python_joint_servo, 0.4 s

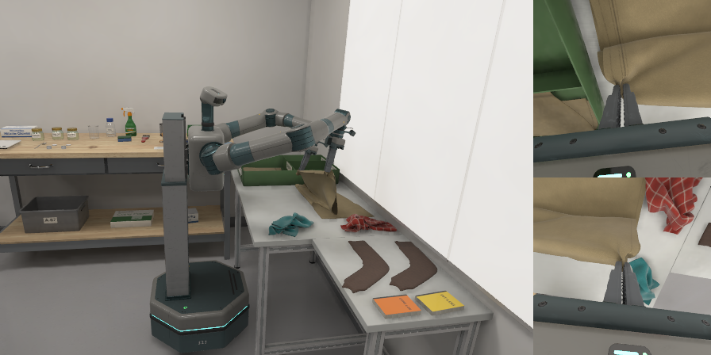R joints 116 36 -102 82 117 -104 46, 621 -255 1029, -17 0 -99, 0 -100 0, 3. L joints 106 24 -106 79 121 -95 52, 614 135 905, -33 -1 -94, 1 -100 0, 6. Torso joints 564. Base. Camera -43 -1868 1536, 21 93 -31, 98 -20 4
right.servo_j([2.027, 0.632, -1.773, 1.426, 2.042, -1.814, 0.799])
right.gripper.move(0.003)
left.servo_j([1.846, 0.413, -1.849, 1.374, 2.114, -1.661, 0.913])
left.gripper.move(0.006)
torso.move(0.564)
base.move(0.000, 0.000, 0.000)

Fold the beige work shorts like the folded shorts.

right.servo_j([2.082, 0.683, -1.796, 1.552, 2.109, -1.820, 0.872])
right.gripper.move(0.000)
left.servo_j([1.871, 0.442, -1.844, 1.459, 2.112, -1.644, 0.957])
left.gripper.move(0.007)
